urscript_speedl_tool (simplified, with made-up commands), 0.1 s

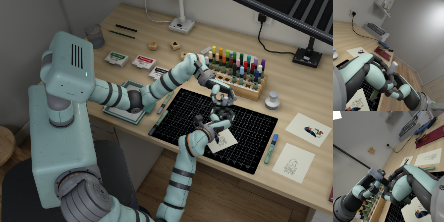R 100 995 861, 11 0 99, 96 26 -11, 3, tips 13 28 90, 15 49 91, 5 38 53. L 103 973 844, -3 23 -97, -98 -18 -1, 3, tips 15 -28 90, 15 -50 91, 5 -38 52. Camera 1195, -7 75 65, 100 10 0

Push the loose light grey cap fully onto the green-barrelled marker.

right: speedl(in_tool([0.000, 0.000, 0.000, 0.00, 0.00, 0.00]), a=5)
right: rq_move(255)
right: set_thumb([0.000, 0.000, 0.000])
right: set_index([0.000, 0.000, 0.000])
right: set_middle([0.000, 0.000, 0.000])
left: speedl(in_tool([0.000, 0.000, 0.000, 0.00, 0.00, 0.00]), a=5)
left: rq_move(255)
left: set_thumb([0.000, 0.000, 0.000])
left: set_index([0.000, 0.000, 0.000])
left: set_middle([0.000, 0.000, 0.000])
